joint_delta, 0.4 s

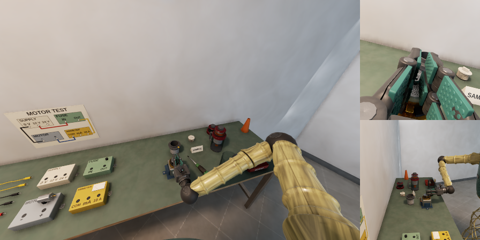R joints 82 35 55 131 -29 90 116, 641 -11 991, 97 25 -7, 24 -97 -5, 10. Torso joints 750. Base. Camera 139 -6 1618, 83 -5 -56, -6 -100 0

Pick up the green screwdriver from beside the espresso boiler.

R501501500500499500500515 B500500500
